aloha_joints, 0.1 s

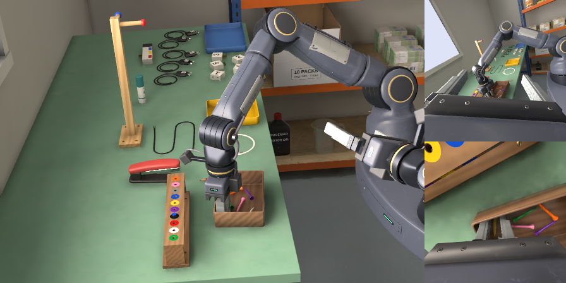R joints -2 57 23 78 135 -62 74, 546 -66 869, 0 0 -100, -52 -86 0, 19. L joints 12 -3 -21 115 60 96 32, 341 203 1196, 23 -97 -7, -89 -18 -41, 110. Torso joints 511. Camera 790 1141 1789, -16 -85 -50, -97 22 -7
[0.205, -0.044, -0.373, 2.012, 1.051, 1.679, 0.565, 1.00, -0.035, 0.994, 0.406, 1.369, 2.361, -1.086, 1.298, 0.17, 0.511]

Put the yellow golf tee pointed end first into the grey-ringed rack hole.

[0.205, -0.044, -0.373, 2.012, 1.051, 1.680, 0.565, 1.00, -0.035, 0.999, 0.404, 1.370, 2.358, -1.081, 1.301, 0.17, 0.511]
